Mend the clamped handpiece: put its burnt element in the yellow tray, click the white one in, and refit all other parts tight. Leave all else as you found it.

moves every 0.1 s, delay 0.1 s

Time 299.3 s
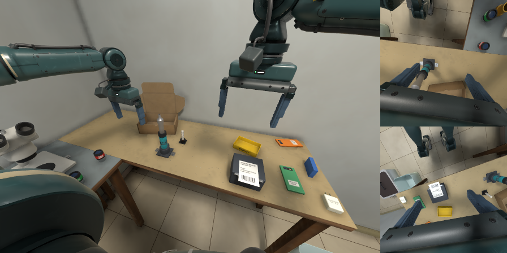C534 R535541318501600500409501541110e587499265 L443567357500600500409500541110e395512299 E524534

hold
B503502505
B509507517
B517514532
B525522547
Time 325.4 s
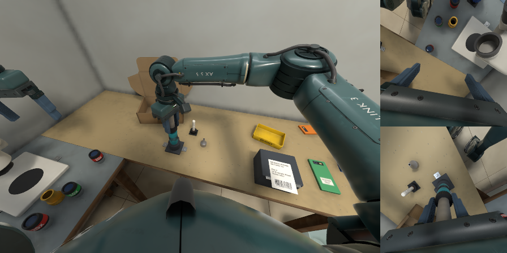C546 R484588334500600500446500416039e556528314 L390563318500600500400500495110e374507244 E497546

hold
hold
R500500499500513501510
R500500499500527500508
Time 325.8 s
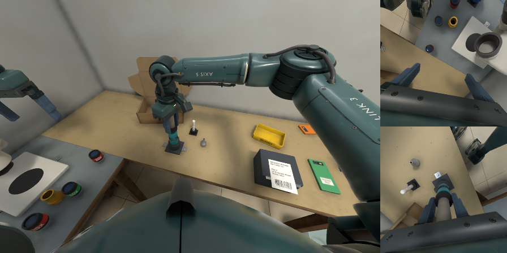C546 R484588334500600500446500416039e556528315 L390563318500600500400500495110e374507244 E497546

R500500500499539500500e499494499
R500500500499547500500
R500500500500551500500
R500500500500552500500
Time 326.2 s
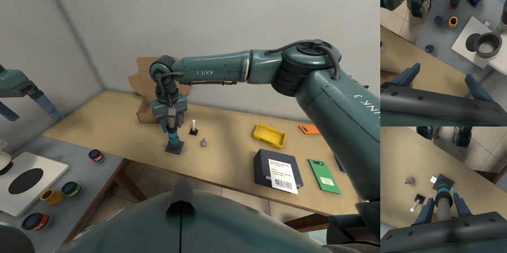C546 R484588334500600500407500462047e556526314 L390562318500600500400500495110e374507244 E497546

R500500500499552500500
R500500500499552500500
R500500500500552499500e497491498
R500500500500551499500
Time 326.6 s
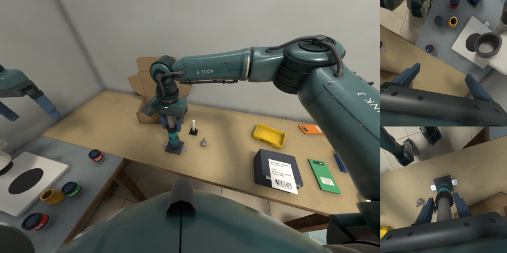C546 R484588334500600500408500538047e556524314 L390562318500600500400500495110e374507244 E497546

R500500500500552500500
R500500501500552500500
R500500500499552500500
R500500500499552500500e498489497
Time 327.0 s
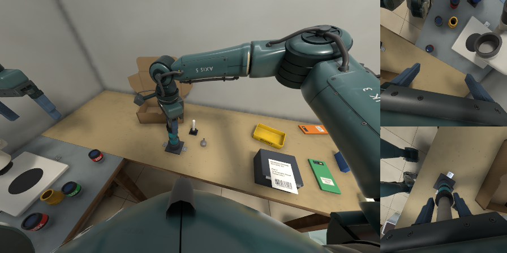C546 R484588334500600500461500592047e555520313 L390562318500600500400500495110e374507244 E497546

R500500500500552499500
R500499500500551499500
R500500500500551499500
R500500500500552500500
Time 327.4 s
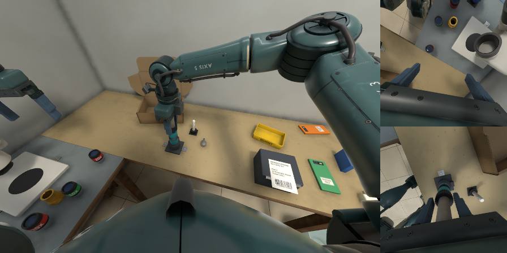C546 R484588334500600500537500593047e553516312 L390562318500600500400500495110e374507244 E497546

R500500500500552500500
R500500500500552499500
R500500500500552499500
R500500500500551500500e494488495
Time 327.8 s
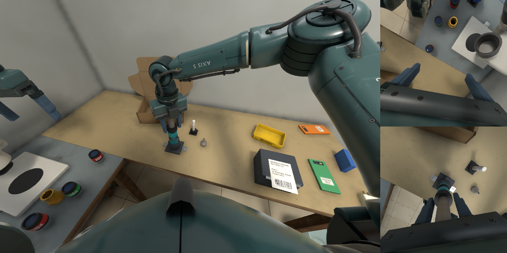C546 R484588334501600500592499540047e552513311 L390562318500600500400500495110e374507244 E497546

R500500500500552500500
R500500500499552500500
R500500500499551500500
R500499500500551499500
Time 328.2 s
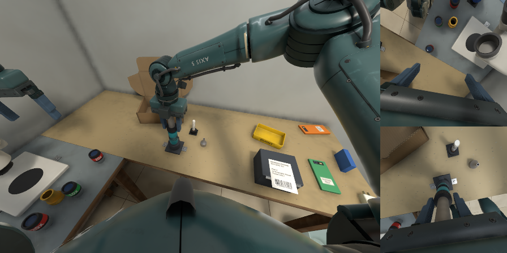C546 R484588334500600500593500464047e550508309 L390562318500600500400500495110e374507244 E497546

R500500500500552499500
R500500500500552499500
R500500500500551500500e489486491
R500500500500550500500
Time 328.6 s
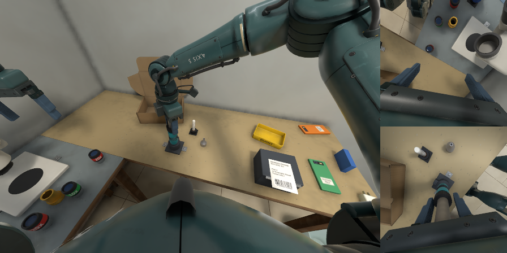C546 R484588334500600500541500409047e546504306 L390562318500600500400500495110e374507244 E497546

R500500499499543500500
R500500500499531500460
R500500500500505500460
R500499500500479500460
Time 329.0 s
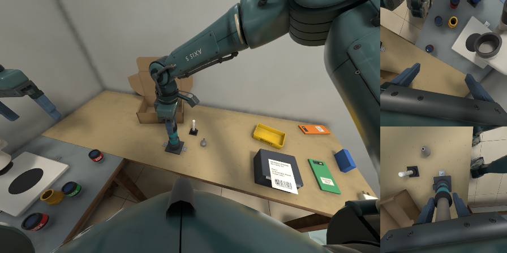C546 R484588334500600500488500401040e542499303 L390562318500600500400500495110e374507244 E497546

R500499498500459500490
R500499498500449500490
R500499498500445500490
R500499498500444501500
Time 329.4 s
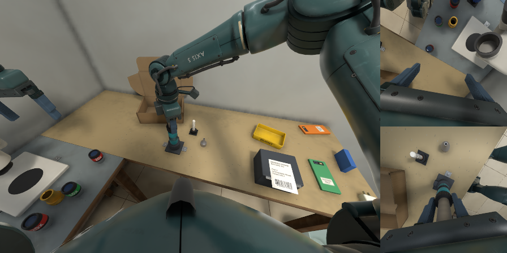C546 R484588334500600500546499411039e545502305 L390562318500600500400500495110e374507244 E497546

R500499498500444501500
R500499498500444501500
R500499498500444501500
R500499498500443501500
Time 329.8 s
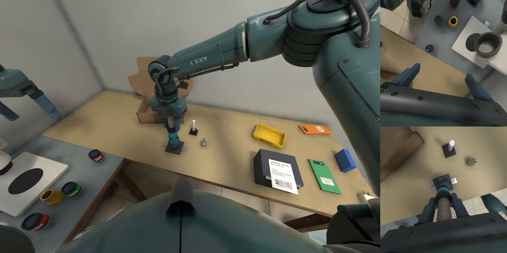C546 R484588334501600500596499473039e549508308 L390562318500600500400500495110e374507244 E497546

R500499497500444502500
R501499497500444502500
R501499498500443502500e508509504
R501499498499444501500
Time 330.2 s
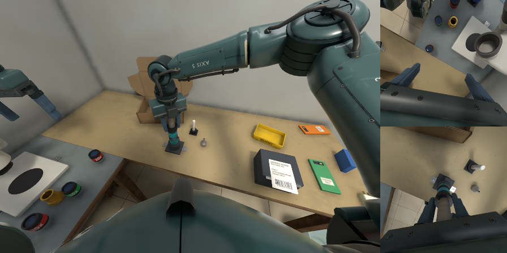C546 R484588334501600501585499552039e551513310 L390563318500600500400500495110e374507244 E497546

R501499498499445501500
R501499498499444501500
R501499498499444501500
R501500498499444501500
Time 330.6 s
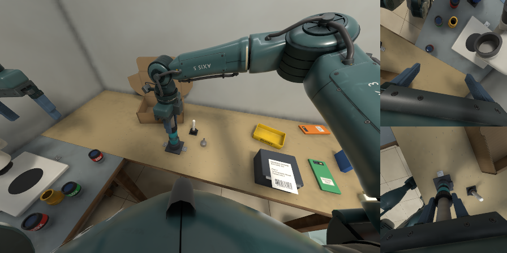C546 R483588334501600501521499598039e553517312 L390562318500600500400500495110e374507244 E497546

R501500498499444501500
R501500498499444501500e504507502
R501500499499444500500
R501500499499444500500
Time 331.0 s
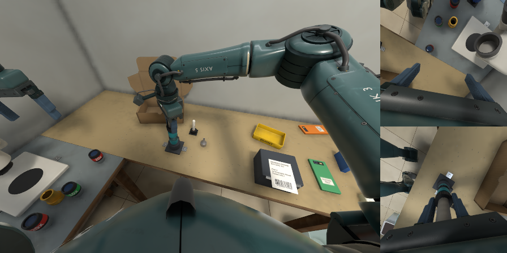C546 R483588334500600501443499582039e555520313 L390562318500600500400500495110e374507244 E497546

R501500499499445500500
R501500499499445500500
R501500499499445500500
R501500499500445500500
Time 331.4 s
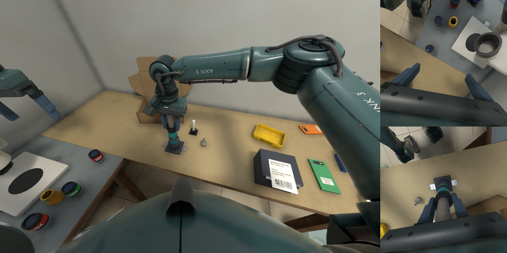C546 R483588334500600500401500513039e556524314 L390562318500600500400500495110e374507244 E497546

R501500499500446500500
R501500499500447500500e499503501
R500500499500454500500
R500500499500463500500
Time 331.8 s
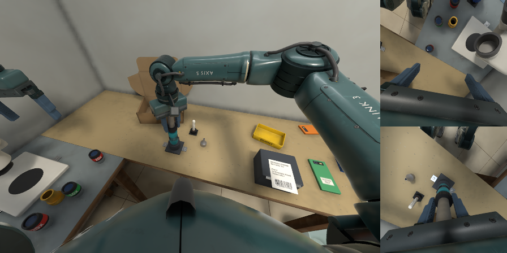C546 R484588334500600500421500439039e556527314 L390563318500600500400500495110e374507244 E497546

R500499499500473500500
R500498499500482500500
R500498499500490500500
hold
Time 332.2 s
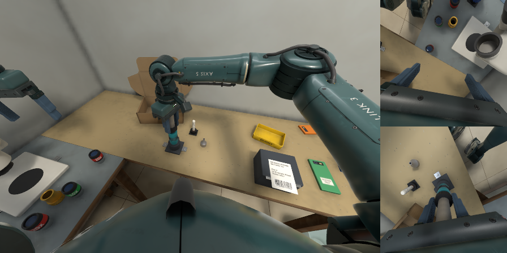C546 R484588334500600500447500415039e556528314 L390563318500600500400500495110e374507244 E497546

hold
R500499499500507500510
R500500499500515500507
R500500500500523500500
